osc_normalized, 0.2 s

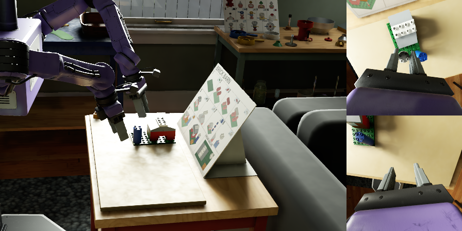R 428 -218 146, 31 15 -94, 41 -91 0, 50. L 511 16 116, 32 -11 -94, -32 -95 0, 31. Base. Camera 444 -1608 837, 10 91 -41, 99 -8 7

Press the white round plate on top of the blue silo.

[0.001, -0.002, -0.003, 0.000, 0.000, 0.000, -0.07, -0.047, -0.174, -0.016, -0.008, -0.005, -0.015, 0.62, 0.000, 0.000, 0.000]
